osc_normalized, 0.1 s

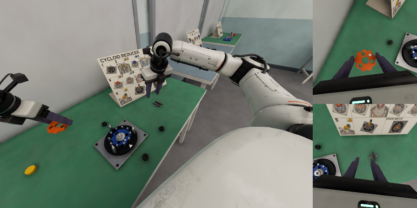R 516 -301 129, 30 -2 -95, -8 -100 0, 47. L 622 126 100, 30 -25 -92, -66 -75 -1, 85. Base. Camera 137 -49 465, 60 -44 -67, -59 -81 0

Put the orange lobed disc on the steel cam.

[0.000, 0.000, 0.000, 0.000, 0.000, 0.000, 0.27, -0.101, -0.107, 0.024, -0.005, -0.005, -0.168, -0.15, 0.000, 0.000, 0.000]
